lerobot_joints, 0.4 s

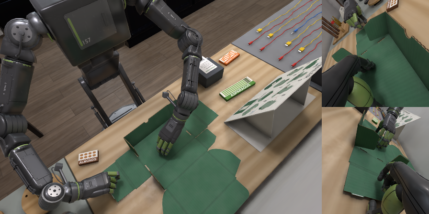R joints 36 45 -45 63 110 -67 -90, 480 -271 14, 4 21 -98, 19 96 22, 30, tips 15 16 107, 16 78 107, 6 44 75, -10 40 66, -22 39 60. L joints 48 24 -69 76 80 -53 -46, 479 22 16, 1 -2 -100, -13 99 -2, 96, tips 16 9 123, 21 -104 125, 4 -104 125, -12 -105 122, -28 -103 103. Torso joints 452. Base. Camera 819 -171 807, -52 28 -81, 60 80 -10
{"right_j1.pos": 35.6, "right_j2.pos": 45.1, "right_j3.pos": -45.0, "right_j4.pos": 62.9, "right_j5.pos": 109.8, "right_j6.pos": -66.8, "right_j7.pos": -89.7, "right_grip.pos": 31, "right_thumb_x.pos": 15.5, "right_thumb_y.pos": 16.2, "right_thumb_z.pos": 106.8, "right_index_x.pos": 16.0, "right_index_y.pos": 78.1, "right_index_z.pos": 107.3, "right_middle_x.pos": 5.9, "right_middle_y.pos": 43.7, "right_middle_z.pos": 74.5, "right_ring_x.pos": -9.9, "right_ring_y.pos": 40.2, "right_ring_z.pos": 66.3, "right_little_x.pos": -21.6, "right_little_y.pos": 39.3, "right_little_z.pos": 59.7, "left_j1.pos": 48.4, "left_j2.pos": 24.2, "left_j3.pos": -68.5, "left_j4.pos": 75.7, "left_j5.pos": 80.0, "left_j6.pos": -52.7, "left_j7.pos": -46.4, "left_grip.pos": 100, "left_thumb_x.pos": 16.0, "left_thumb_y.pos": 8.9, "left_thumb_z.pos": 122.9, "left_index_x.pos": 21.1, "left_index_y.pos": -104.2, "left_index_z.pos": 124.8, "left_middle_x.pos": 4.0, "left_middle_y.pos": -104.4, "left_middle_z.pos": 125.1, "left_ring_x.pos": -12.5, "left_ring_y.pos": -104.9, "left_ring_z.pos": 121.6, "left_little_x.pos": -28.3, "left_little_y.pos": -103.4, "left_little_z.pos": 102.8, "t1.pos": 451.5, "forward.pos": 0.0, "left.pos": 0.0, "turn_left.pos": 0.0}

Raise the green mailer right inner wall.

{"right_j1.pos": 35.6, "right_j2.pos": 43.7, "right_j3.pos": -46.4, "right_j4.pos": 63.1, "right_j5.pos": 107.0, "right_j6.pos": -64.8, "right_j7.pos": -88.1, "right_grip.pos": 31, "right_thumb_x.pos": 15.5, "right_thumb_y.pos": 15.8, "right_thumb_z.pos": 106.6, "right_index_x.pos": 16.4, "right_index_y.pos": 77.6, "right_index_z.pos": 107.9, "right_middle_x.pos": 5.9, "right_middle_y.pos": 43.7, "right_middle_z.pos": 74.6, "right_ring_x.pos": -9.2, "right_ring_y.pos": 40.2, "right_ring_z.pos": 66.3, "right_little_x.pos": -20.9, "right_little_y.pos": 39.5, "right_little_z.pos": 59.1, "left_j1.pos": 48.0, "left_j2.pos": 23.7, "left_j3.pos": -69.1, "left_j4.pos": 74.5, "left_j5.pos": 79.6, "left_j6.pos": -52.7, "left_j7.pos": -46.5, "left_grip.pos": 99, "left_thumb_x.pos": 18.6, "left_thumb_y.pos": 7.0, "left_thumb_z.pos": 123.6, "left_index_x.pos": 21.0, "left_index_y.pos": -104.0, "left_index_z.pos": 124.7, "left_middle_x.pos": 3.2, "left_middle_y.pos": -105.4, "left_middle_z.pos": 125.8, "left_ring_x.pos": -12.5, "left_ring_y.pos": -105.4, "left_ring_z.pos": 121.5, "left_little_x.pos": -28.3, "left_little_y.pos": -103.5, "left_little_z.pos": 102.8, "t1.pos": 451.2, "forward.pos": 0.0, "left.pos": 0.0, "turn_left.pos": 0.0}
